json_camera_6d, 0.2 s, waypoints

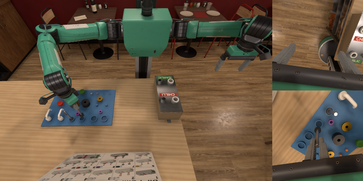R -329 89 692, 1 62 78, -76 -50 41, 9. L 469 -111 642, 1 62 79, -100 0 1, 110. Base. Camera 758, -1 -62 -79
{"right": {"position": [-0.329, 0.089, 0.692], "rotation": [-0.650, 0.600, -0.467, -0.760, -0.504, 0.411], "gripper": 0.009}, "left": {"position": [0.469, -0.111, 0.642], "rotation": [-0.005, 0.788, -0.615, -1.000, 0.002, 0.010], "gripper": 0.110}, "base": [0.000, 0.000, 0.000]}

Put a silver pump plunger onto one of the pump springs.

{"right": {"position": [-0.290, 0.055, 0.681], "rotation": [-0.653, 0.596, -0.467, -0.757, -0.513, 0.404], "gripper": 0.000}, "left": {"position": [0.469, -0.110, 0.642], "rotation": [-0.004, 0.788, -0.616, -1.000, 0.001, 0.009], "gripper": 0.110}, "base": [0.000, 0.000, 0.000]}
